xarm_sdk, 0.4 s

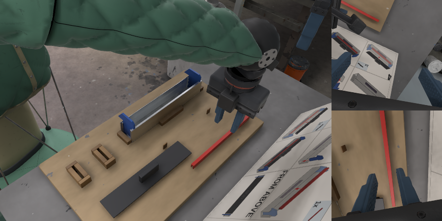R 784 123 88, 0 0 -100, 99 -13 0, 31. L 858 267 282, 0 0 -100, 0 100 0, 110. Camera 868 -311 581, -33 58 -75, 85 53 5
right.set_servo_cartesian([784.3, 122.6, 87.9, -179.8, 0.0, 82.4])
right.set_gripper_position(243)
left.set_servo_cartesian([857.9, 267.2, 282.0, 180.0, -0.1, -180.0])
left.set_gripper_position(850)

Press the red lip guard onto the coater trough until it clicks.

right.set_servo_cartesian([788.3, 120.3, 60.7, -180.1, -0.1, 76.5])
left.set_servo_cartesian([858.3, 266.9, 281.6, 179.9, -0.1, -180.0])
